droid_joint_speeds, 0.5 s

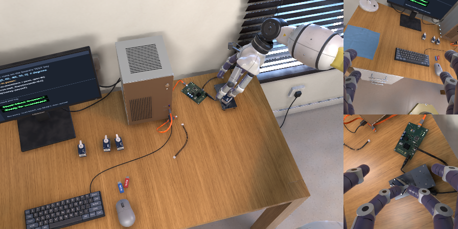R joints 100 67 -114 70 -48 70 -131, 754 -668 85, 14 51 -85, 56 -75 -36, 146, tips 29 -86 235, 29 85 235, -29 28 235, -29 -10 233. L joints 36 68 -9 120 -91 74 -68, 698 457 354, 60 -47 -65, -38 -88 29, 202, tips 29 117 235, 29 -117 235, -29 -117 235, -29 117 235. Torso joints 570. Camera 264 196 1451, 35 -37 -86, -69 -72 3

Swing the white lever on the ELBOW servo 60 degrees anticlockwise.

[0.09, 0.12, -0.01, 0.20, -0.13, -0.16, 0.40, 0.28, 0.000, 0.000, 0.000, 0.000, 0.000, 0.000, 0.000, 0.010, 0.001, 0.000, -0.011, -0.002, -0.01, 0.01, 0.01, 0.00, 0.01, -0.01, 0.00, 0.00, 0.000, 0.000, 0.000, 0.000, 0.000, 0.000, 0.000, 0.000, 0.000, 0.000, 0.000, 0.000, 0.001]
